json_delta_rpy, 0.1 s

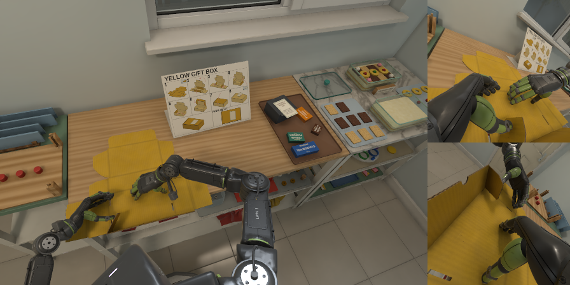R 486 -27 15, 7 2 -100, 7 100 2, 96, tips 15 -12 123, 21 106 124, 5 106 125, -13 107 122, -28 104 102. L 462 120 56, -3 -91 -42, -100 4 0, 72, tips 15 -3 124, 21 -91 125, 4 -91 125, -13 -91 122, -27 -93 108. Base. Camera 41 -79 980, 53 -24 -82, -32 -95 7

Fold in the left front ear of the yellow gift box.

{"right": {"rotation": {"roll": -0.1, "pitch": 0.1, "yaw": 0.0}, "grip": 0.99}, "left": {"position": {"x": -1.0, "y": -3.5, "z": 0.4}}}
